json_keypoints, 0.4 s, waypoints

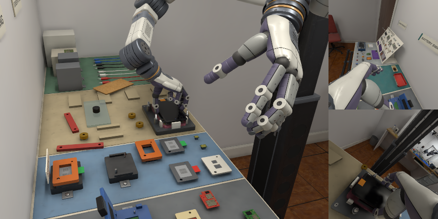R 340 -47 42, -4 0 -100, -100 6 4, 67, tips 15 6 124, 24 87 125, 6 87 125, -10 42 56, -22 42 50. L 447 428 306, 70 -12 -70, -3 -99 13, 96, tips 15 12 123, 21 -106 124, 4 -106 125, -13 -107 122, -28 -104 102. Base. Camera 674 750 480, -33 -83 -46, -93 36 3
{"right": {"points": [344.0, -46.9, 161.8, 382.8, -49.4, 40.3, 296.2, -44.6, 43.5], "thumb": [15.3, 5.6, 124.4], "index": [23.5, 87.3, 125.2], "middle": [6.2, 87.3, 125.4], "ring": [-10.5, 42.4, 55.8], "little": [-22.1, 41.8, 50.5]}, "left": {"points": [363.0, 441.7, 390.0, 445.5, 370.3, 313.4, 449.0, 485.3, 298.0], "thumb": [15.0, 12.0, 123.1], "index": [21.1, -105.6, 124.2], "middle": [4.0, -106.2, 125.3], "ring": [-12.6, -106.9, 121.5], "little": [-28.2, -104.4, 102.2]}, "base": [0.0, 0.0, 0.000]}

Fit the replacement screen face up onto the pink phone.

{"right": {"points": [344.4, -46.8, 152.1, 375.7, -48.8, 30.8, 304.1, -44.9, 33.5], "thumb": [15.1, 17.1, 124.3], "index": [23.7, 81.8, 125.3], "middle": [6.1, 81.8, 125.0], "ring": [-10.7, 42.6, 55.7], "little": [-21.4, 41.0, 50.9]}, "base": [0.0, 0.2, 0.000]}
